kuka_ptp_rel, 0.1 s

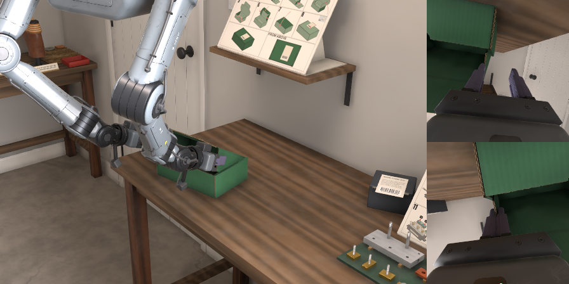R joints -35 -1 -24 81 25 20 3, 278 -115 117, 92 0 -39, 0 100 0, 5. L joints -42 4 -23 87 22 22 3, 241 145 126, 92 -4 -39, 5 100 2, 53. Torso joints 725. Base. Camera -865 -1037 850, 70 58 -42, 64 -77 0

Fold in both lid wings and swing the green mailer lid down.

R: PTP_REL {A1 0.50, A2 -0.11, A3 0.10, A4 -1.21, A5 0.15, A6 1.70, A7 0.14}
R: GRIP(0.4)
L: PTP_REL {A1 1.47, A2 3.68, A3 1.15, A4 4.53, A5 -4.18, A6 -11.54, A7 0.88}
L: GRIP(93.1)
